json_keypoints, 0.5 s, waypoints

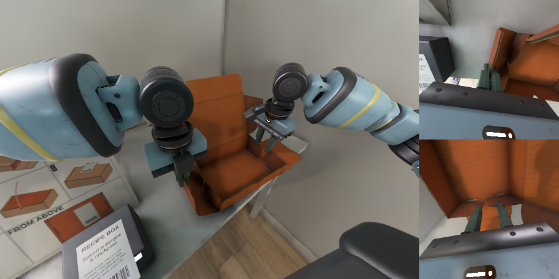R 502 -309 76, 6 1 -100, 97 22 6, 33. L 439 -29 100, -1 1 -100, 19 -98 -1, 2. Base. Head -19 40. Camera 234 -26 392, 72 -25 -65, -33 -94 0
{"right": {"points": [494.8, -309.7, 195.9, 476.3, -314.8, 74.5, 528.1, -303.1, 77.8]}, "left": {"points": [439.5, -30.1, 220.0, 440.6, -40.1, 99.9, 436.4, -18.2, 100.1]}, "base": [0.0, 0.0, 0.000], "head": [-0.334, 0.706]}

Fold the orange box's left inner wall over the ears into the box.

{"right": {"points": [498.3, -309.0, 179.5, 475.0, -315.4, 58.5, 530.6, -302.6, 60.6]}, "left": {"points": [451.8, -83.4, 240.7, 452.9, -92.9, 120.7, 449.1, -73.3, 120.7]}, "base": [-0.3, -0.1, -0.001]}
